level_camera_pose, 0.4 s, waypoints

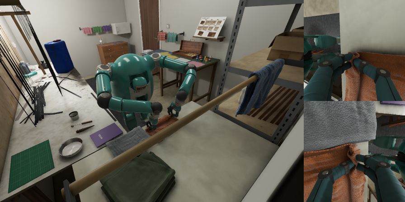R -49 693 728, -22 93 31, -53 -38 75, 0, tips 0 -8 143, 12 11 146, -12 9 145. L 125 692 855, -21 92 32, 54 38 -75, 1, tips 0 6 142, 12 -11 146, -12 -13 146. Base. Camera 1554, -3 54 84, 100 5 0
R488673432478593531447462575000t500500500i500500500m500500500 L531673464479592532554538425001t500500500i500500500m500500500 B500500500

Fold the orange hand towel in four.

R488673432478593530446463576000t500517490i500484493m500486493 L531673464479593531554537425000t500483491i500518492m500519492
